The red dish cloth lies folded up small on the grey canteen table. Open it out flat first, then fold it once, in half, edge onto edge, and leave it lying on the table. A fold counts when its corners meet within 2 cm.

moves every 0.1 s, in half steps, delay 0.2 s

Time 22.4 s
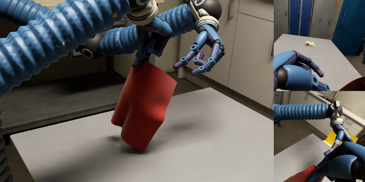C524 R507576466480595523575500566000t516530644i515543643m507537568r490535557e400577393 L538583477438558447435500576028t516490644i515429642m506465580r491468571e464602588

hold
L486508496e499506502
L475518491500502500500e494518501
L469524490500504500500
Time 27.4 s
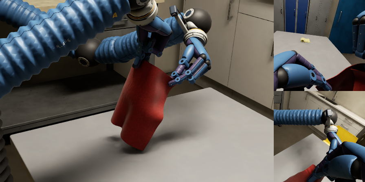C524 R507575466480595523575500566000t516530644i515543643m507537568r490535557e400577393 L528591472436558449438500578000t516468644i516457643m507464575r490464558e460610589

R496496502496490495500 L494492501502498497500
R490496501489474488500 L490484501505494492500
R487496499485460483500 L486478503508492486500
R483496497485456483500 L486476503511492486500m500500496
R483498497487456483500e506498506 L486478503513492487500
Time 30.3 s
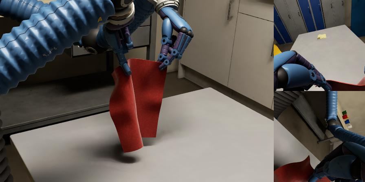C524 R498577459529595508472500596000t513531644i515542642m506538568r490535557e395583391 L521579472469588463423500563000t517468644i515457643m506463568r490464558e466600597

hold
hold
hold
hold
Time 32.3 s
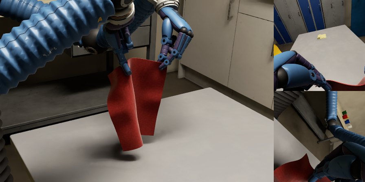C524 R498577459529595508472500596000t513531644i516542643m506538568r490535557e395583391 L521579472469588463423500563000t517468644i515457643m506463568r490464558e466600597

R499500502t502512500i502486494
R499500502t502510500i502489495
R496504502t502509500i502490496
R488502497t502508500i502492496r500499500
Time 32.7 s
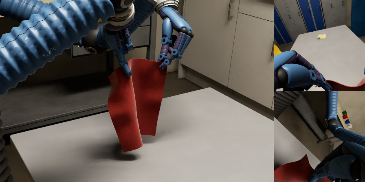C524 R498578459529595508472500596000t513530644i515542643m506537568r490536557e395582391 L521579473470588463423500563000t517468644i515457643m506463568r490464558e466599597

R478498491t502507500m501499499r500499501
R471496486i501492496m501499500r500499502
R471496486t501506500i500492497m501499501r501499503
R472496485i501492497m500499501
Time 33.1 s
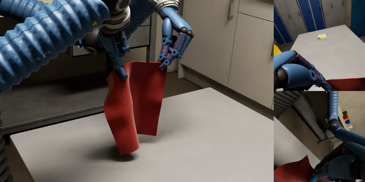C524 R495579457529595508472500596000t515530644i516543644m506537568r490535558e391583388 L521579472469588463423500563000t517468644i515457643m506463568r490464558e466600597

R472496487i501492496m500499502r500499502
R471496486t500505500
R470496484m500499502r500499502
R468496483i502491496
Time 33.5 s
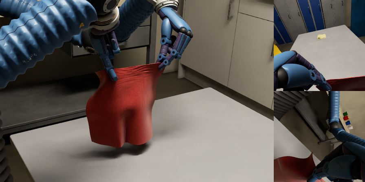C524 R490579454529595509472500596000t515530644i515546644m506536569r491534561e388584386 L520579472469588463423500563000t517468644i516457643m506463568r490464558e466600597

R471496486m500499502
R481496493
R491496499
hold
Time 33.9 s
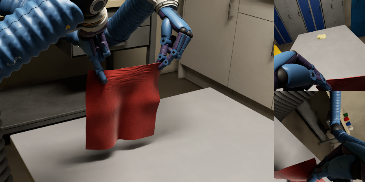C524 R484579451529595509472500596000t515530644i515545644m506536570r491533563e382585382 L520579472469588463423500563000t517468644i516457643m506463568r490464558e466600597

Rm501499502r500500501 L503496507
hold
hold
hold
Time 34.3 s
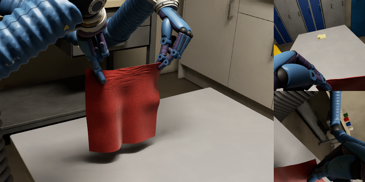C524 R484579451529595509472500596000t515530644i515545644m506535571r491533563e382585382 L520579472469588463423500563000t517468644i516457643m506463568r490464558e466600597

Rm500500502
hold
hold
hold
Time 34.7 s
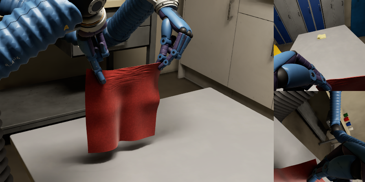C524 R484579451529595509472500596000t516530644i515545644m506535571r491533564e382585382 L520579472469588463423500563000t517468644i516457643m506463568r490464558e466600597

hold
hold
hold
hold
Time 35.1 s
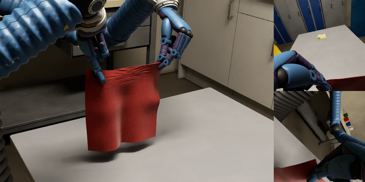C524 R484579451529595509472500596000t516530644i515545644m506535571r491533564e382585382 L520579472469588463423500563000t517468644i516457643m506463568r490464558e466600597

hold
hold
hold
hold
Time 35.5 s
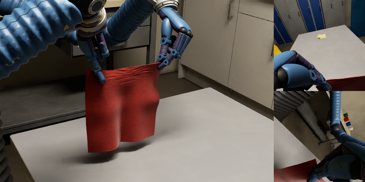C524 R484579451529595509472500596000t516530644i515545644m506535571r491533564e382585382 L520579472469588463423500563000t517468644i516457643m506463568r490464558e466600597

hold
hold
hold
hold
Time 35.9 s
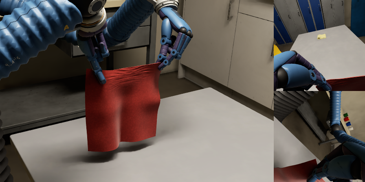C524 R484579451529595509472500596000t516530644i515545644m506535571r491533564e382585382 L520579472469588463423500563000t517468644i516457643m506463568r490464558e466600597

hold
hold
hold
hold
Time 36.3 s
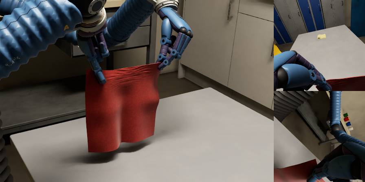C524 R484579451529595509472500596000t516530644i515545644m506535571r491533564e382585382 L520579472469588463423500563000t517468644i516457643m506463568r490464558e466600597

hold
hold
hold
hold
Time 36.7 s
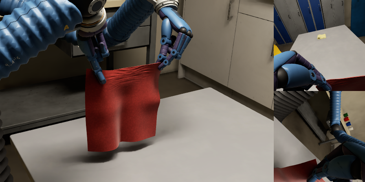C524 R484579451529595509472500596000t516530644i515545644m506535571r491533564e382585382 L520579472469588463423500563000t517468644i516457643m506463568r490464558e466600597

R506512494t500508499i502489495 L506506494510494492500
R512526489t500517498i503480490 L511518483518488486500
R514536490t501528496i505471483m501500500r500500498 L511524479521486482500
R508538498496500500500t501532495i505468480m501500498r500501497e498512503 L506528487516488482500
R497542520489500498500t501532495m500501497r500501497e496512502 L493534512506490480500
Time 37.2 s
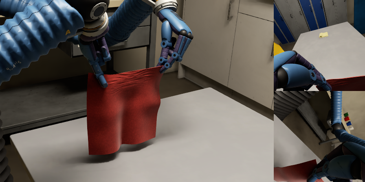C524 R486583449529595509472500596000t516531644i517545644m506536571r491533564e381587382 L522582470477592469420500559000t517468644i516458643m506463568r490464558e467597595

R483544542482500496500m500501497r500501497e496512502 L479542537495494478500
R474550557478500493500m500501497r500501497e498516503 L471550555488498478500
R472550560476500492500 L467550560486500477500
R468550558476500492500m501500497 L466552559486500477500
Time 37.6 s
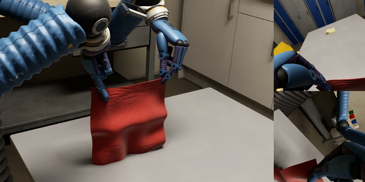C524 R486592452530595502472507596000t515531644i515545644m506537569r491534560e381588383 L522590472490595471417508555000t517468644i516458643m506463568r490464558e465602601

R469550556476500492500 L466554559486500477500
R471550557476500492500r500501500 L466554559486500477500
R470552559475500494500 L466554559484500476500
R470552559475500494500 L467552560483500478500e439568587
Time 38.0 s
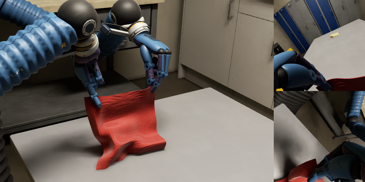C524 R480603463535592486473525593000t515531644i515545644m507537568r491535558e381591383 L516601483506592461420527553000t517468644i516458643m506463568r490464558e457618619

R468550558478500493500 L467550560483502478500
R469546556478500493500 L467548557486502477500
R469544554478500493500 L466548554486500477500
R471542550477500495500 L467548553484500476500
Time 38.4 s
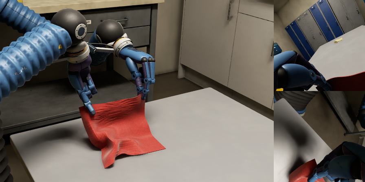C524 R474615475540586469474543587000t515531644i515545644m507537568r491536558e385595388 L508613496522584450427548548000t517468644i516458643m506463568r490464558e441636641

R471542550477500495500 L467548553484500476500
R471540550478500493500 L470544552484500476500
R470536547480500494500 L471542550485500479500
R472528544484500495500 L471534546487500483500
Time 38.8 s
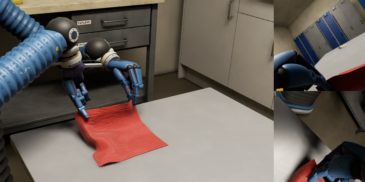C524 R469623484544579457476556579000t515532644i515545644m507537568r491536558e390597392 L503622505534575443435562543000t517468644i516458643m506463568r490464558e428645651

R473522542488500497500 L474528545491498485500
R473518540491500499500 L475522543492498486500
R476514539494500499500 L477520540493500489500
R483506523 L487512525495500492500
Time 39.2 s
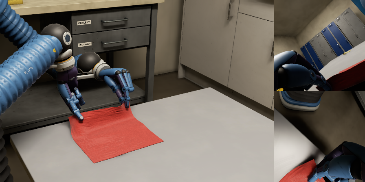C524 R463630494547571448478566572000t515532644i515545644m507537568r491536558e397601400 L496629515543563436445575536000t517468644i516458643m506463568r490464558e407656662

R492500509
hold
hold
hold
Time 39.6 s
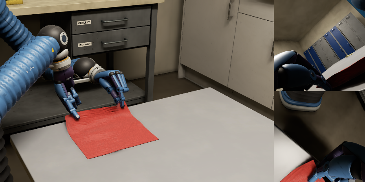C524 R461632498547570447479568570000t515532644i515545644m507537568r491536558e398603402 L494631519546560434448578534000t517468644i516458643m506463568r490464558e402657664

hold
Rt502527497i505473484m500499499r500499501 Lt500472496i505524485m500501499r500500501
R498496496t501507500i502494493m500500502r500497505 L503496499t499492501i501502496m500500502r501502505
R499494494t500486501i500518500m500498508r500499508 L504494500t498514501i499477501m500502509r501504508
R499492494t500477500i499526499m500498511r500497510 L503490502t498523500i499475500m500502510r500502507
R496492500t499476499i499527500m500498509r500498508 L497490508t497526498i500477499r500501507
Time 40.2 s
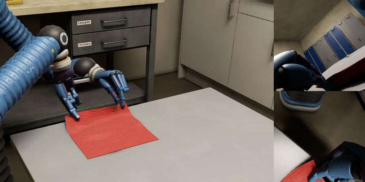C524 R461632498547570447479568570000t515532644i516548643m506537569r491534561e398603402 L494631519546560434448578534000t517466645i515454643m506463570r491466561e402657664

R492492505t498487499i499513499m500500506 L490492515t498516498i500487499m500500506r500501505
R489494510t498497499i500509500 L489498521t497513498i500495500m500500503
R488496511t499500500i500507501 L489500526t497513498m500500503
R487496509i500507501 L488502523t496514497
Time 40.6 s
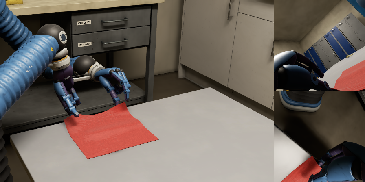C524 R460631498547570447479568570028t516509644i515570641m506534579r491532571e399602402 L493630522546559434448578534022t517484645i515427642m506466578r491468570e401656667

R487494509i500506501 L488502519t497507499
R489492507 L492506514t499498500
R489490507 L497510508t500496501e494498510
R491486506i500498500 L502512501
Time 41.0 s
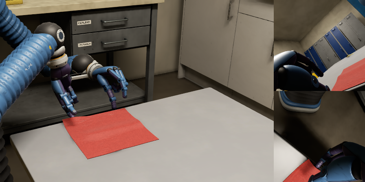C524 R457630500547570447479568570031t516509644i515576642m506534579r491532571e400603403 L491631526546560434448578534033t515495643i515427642m506466580r491469570e398656671

R492482505i500496500 L501512498t500498500
R494476501e509482501 L500510496
R497472498e511466493 L502506497
R499478497e509470494
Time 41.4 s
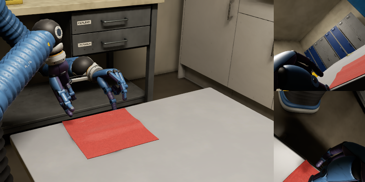C524 R456628501547570447479568570030t516510644i515575642m506534579r491532571e400602404 L492634527546560434448578534030t515491644i515427642m506466580r491469570e397656672

L498498499t499499500
hold
hold
hold
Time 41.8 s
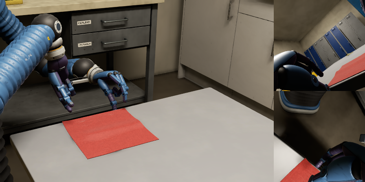C524 R456625501547570447479568570029t516510644i515573642m506534579r491532571e402597403 L492635526546560434448578534030t516491644i515427642m506465580r491469570e397656671

hold
hold
R497498498 L499496497
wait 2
R498496499
hold
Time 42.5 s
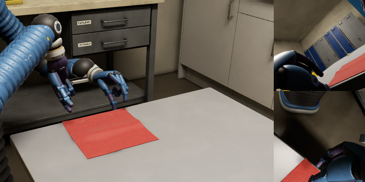C524 R456625501547570447479568570029t516510644i515573642m506534579r491532571e402597403 L492635526546560434448578534030t516491644i515427642m506465580r491469570e397657671

hold
R501494498512526507500
R504490498525552513500
R505488496534564514500 L498498499
R503488495535562512500
R503488492535562508500
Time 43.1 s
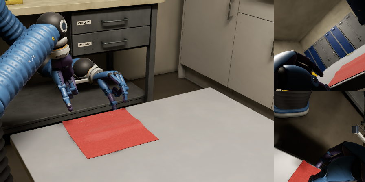C524 R456624501526581447497555583029t516510644i515573642m506534579r491532571e400601403 L492635526546560434448578534030t516491644i515427642m506465580r491469570e397657671

R504490490535560505500
R502490489537560502500
R499490490536558499500
R496492491536558495500
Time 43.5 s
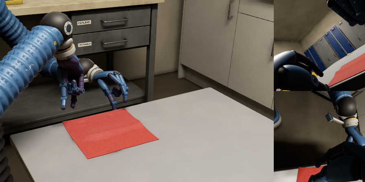C524 R455623500501593464534533588029t516509644i515573642m506534579r491532571e392608400 L492635526546560434448578534030t516491644i515427642m506465580r491469570e397657671

R496492491536558492500
R495492490534556488500
R494492491534554483500
R491500492533554481500 L498496499
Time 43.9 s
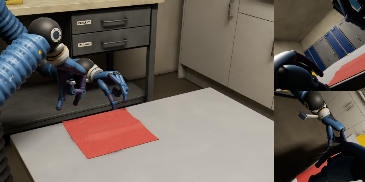C524 R455622500496599488566512574029t516509644i515573642m506534579r491532571e383615396 L492635526546560434448578534030t516491644i515427642m506465580r491469570e397657671

R490508494530556479500 L497494501
R488512497528556475500 L497494501
R487514499525554471500 L499494502
R486516500520552468500 L500492500
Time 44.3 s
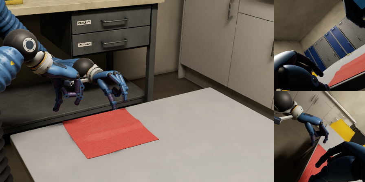C524 R454623499512599512591484537029t516509644i515573642m506534579r491532571e363627393 L492634526546560434448578534030t516491644i515427642m506465580r491469570e397656671

R487516501517552466500
R487514506513552464500 L498494499
R487514506511550464500 L497494501
R486516508506550464500 L497492501
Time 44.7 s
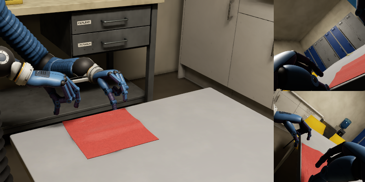C524 R453626499540590516591459498029t516509644i515573642m506534579r491532571e347645402 L492634526546560434448578534030t516491644i515427642m506465580r491469570e398656671

R487518509500550462500e445588600
R489518510496550462500e452580602 L500494500
R489518510493546465500e458566597 L498494499
R493524507495530478500e468542563 L493500489507500511500
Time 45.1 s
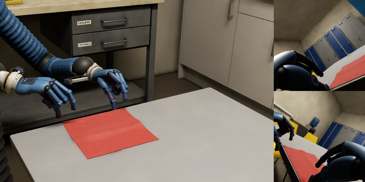C524 R452628500563578502575440471029t516509644i515573642m506535579r491532571e338659416 L492633526546560434448578534030t516491644i515427642m506465580r491469570e398656671

R499530502e477514521 L486506477514500523500
R502534497e480502497 L483510471518500528500
R500532496e481500493 L482512472517500525500
R499518497 L487506483511500516500
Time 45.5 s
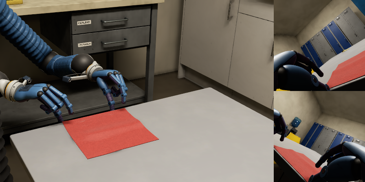C524 R452634500572569488560431460029t516509644i515573642m506535579r491532571e330668428 L490635523540568438440570539030t516491644i515427642m506465580r491469570e403653670

L494498494
hold
hold
hold
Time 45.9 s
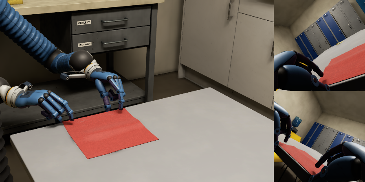C524 R452637499572569488560431460029t516509644i515573642m506535579r491532571e328668427 L488637521533575443434561543030t516491644i515427642m506465580r491469570e410650668

R497504501498500499500 L498504499
R497510501498500496500 L497510501499500497500
R497514501498500496500 L497514501498500496500
R498514503498500496500 L498512503497500493500
R495510508496500495500 L493510507495500490500
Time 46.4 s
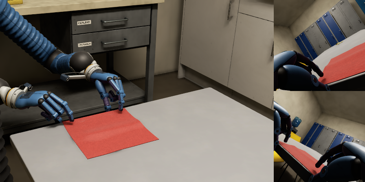C524 R452639499573568487559429461029t516509644i515573642m506535579r491532571e326668427 L488638521533575443434562543030t516491644i515427642m506465580r491469570e408651669

R489504514497500493500 L488506516491500487500
R488500516495500492500 L486506519491500485500
R489500517494500491500 L487504520489500484500
R489500517494500491500e495502504 L487506520489500484500
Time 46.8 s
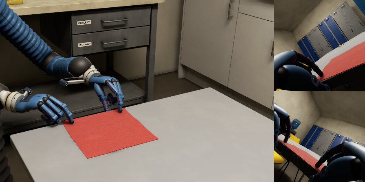C524 R451641501575565486557427462030t516509644i515574642m506535579r491532571e324669428 L487640522538570440438567540030t516491644i515426643m506465580r491469570e402654670

R489500517495500490500e494502501 L488504519487500483500
R495498508491500485500e492498495 L494500510486500477500
R497496501484500476500e490494486 L497496501484500473500
R501494494482500472500 L501492494480500471500
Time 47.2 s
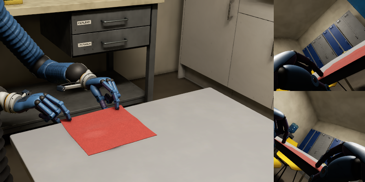C524 R449641504579559483552422466029t516509644i515573642m506535579r491532571e323670429 L485641526545560434447577535030t516491644i515427643m506465580r491469570e390660671

R501496491482500472500 L504496493482500472500
R501496494490500482500 L503498495489498484500
L501496498495498492500
L498496499
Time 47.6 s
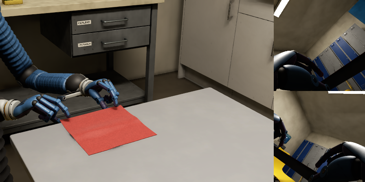C524 R450640503588540476535409477029t516509644i515573642m506535579r491532571e320668426 L486640525556540428465591523030t516491644i515427642m506465580r491469570e374671660

hold
hold
R498494499t499503500i500496500 L500492500t499496500i500504500
R498492499t499505500i500495500 L502490501t499495501i500506500
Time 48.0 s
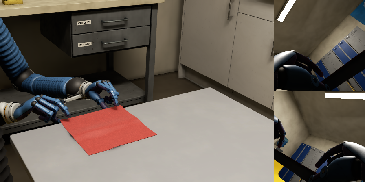C524 R450639503589539477534409477029t516509644i515573642m506535579r491532571e320668426 L486640525557539427466591522030t516491644i515427642m506465580r491469570e373671659

R500488500i500495500 L501488503t499495501i500506500
R500488500t499505500i500495500 L499488502t499495500i500506500
R500488500t499505500i500495500 L498488499i500506500
R500490500t498505500i500495500 L498490499i500506500
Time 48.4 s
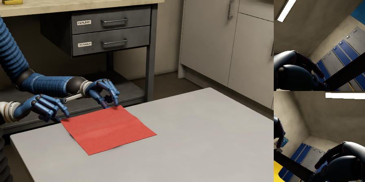C524 R451638503589539477534409477023t516513644i515568642m506535579r491532571e321668426 L487638525557539427466591522023t516487645i515433643m506465580r491469570e374671660

R500488500501500503500t498505500i500495500 L500490500502500504500t499495500i500506500
R501488498501500506500t499505500i500495500 L500488500503500507500t499495500i500506499
R501486498505500508500t499505500i500494500 L501486498505500508500t499495500i500506499
R501488498506500509500t499505500i500494500 L501486498506500509500t499495500i500506500
